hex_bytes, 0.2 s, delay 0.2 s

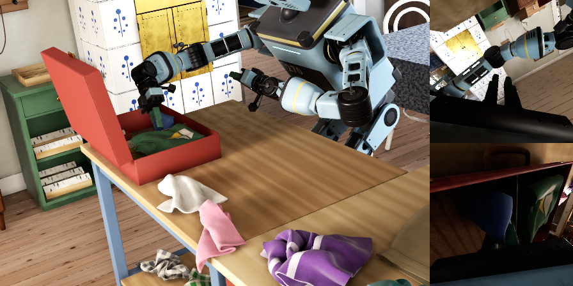R -279 729 1997, 19 75 -63, 51 -63 -59, 13. L -1 623 2137, -63 -6 78, -57 -64 -51, 13. Base. Camera 791, -4 38 93, 99 11 0

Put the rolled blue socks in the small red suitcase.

80E794805800800800EA5800800800800800800E1B800800800
